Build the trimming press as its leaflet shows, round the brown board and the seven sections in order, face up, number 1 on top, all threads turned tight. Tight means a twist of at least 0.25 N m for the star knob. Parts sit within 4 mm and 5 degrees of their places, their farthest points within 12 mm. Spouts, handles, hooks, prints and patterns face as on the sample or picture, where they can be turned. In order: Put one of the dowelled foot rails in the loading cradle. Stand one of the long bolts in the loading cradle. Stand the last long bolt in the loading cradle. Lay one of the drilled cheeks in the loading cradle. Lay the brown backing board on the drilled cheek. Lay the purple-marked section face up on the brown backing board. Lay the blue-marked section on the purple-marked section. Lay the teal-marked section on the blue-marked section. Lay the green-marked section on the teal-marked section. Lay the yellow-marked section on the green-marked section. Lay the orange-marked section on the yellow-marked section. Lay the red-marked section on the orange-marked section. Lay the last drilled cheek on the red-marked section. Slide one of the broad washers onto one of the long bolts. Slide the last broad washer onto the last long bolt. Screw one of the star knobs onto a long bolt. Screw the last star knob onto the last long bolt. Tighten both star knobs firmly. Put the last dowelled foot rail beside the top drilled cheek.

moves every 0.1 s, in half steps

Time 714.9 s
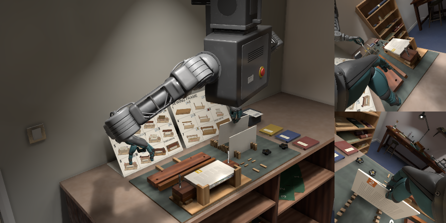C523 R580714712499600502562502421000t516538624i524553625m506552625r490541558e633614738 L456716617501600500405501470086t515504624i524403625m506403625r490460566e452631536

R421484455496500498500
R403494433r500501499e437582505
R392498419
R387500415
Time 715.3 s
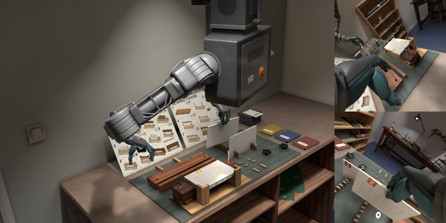C523 R562712700500600500562500421000t516539624i523554625m506552625r490543556e621629739 L456716617501600500405501470086t515504624i524403625m506403625r490460566e452632536

R387500415
R387500417500502500500
R392498427500518500500
R397496446498548502500
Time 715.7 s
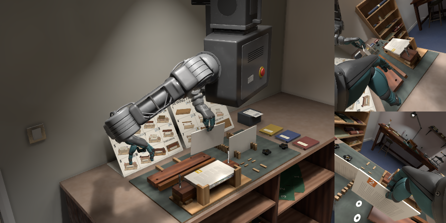C523 R542712685501600500561500421000t516539624i523554625m506552625r490543556e601647734 L456716617501600500405501470086t515504624i524403625m506403625r490460566e452631536

R407492469498570502500
R415488484498582502500
R425486487498584504500
R439484489497584506500
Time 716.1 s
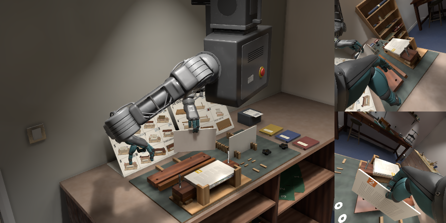C523 R521710678500600499509499400000t516539624i523554625m506552625r490543556e598651731 L456716617501600500405501470086t515504624i524403625m506403625r490460566e452631536

R451484486497584506500
R460482481498586504500
R471482473498586504500
R480482463499586506500t500516493
